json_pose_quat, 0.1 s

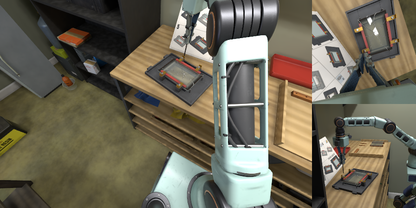R 563 334 1042, 0 0 -100, -96 28 0, 4. Base. Head 30 58. Camera -20 170 1393, 46 27 -85, 51 -86 0
{"arm": {"position": [0.563, 0.334, 1.042], "rotation": [0.002, 0.600, -0.800, 0.000], "gripper": 0.004}, "base": [0.000, 0.000, 0.000], "head": [0.530, 1.014]}

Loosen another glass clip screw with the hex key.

{"arm": {"position": [0.565, 0.343, 1.041], "rotation": [0.002, 0.421, -0.907, 0.000], "gripper": 0.000}}
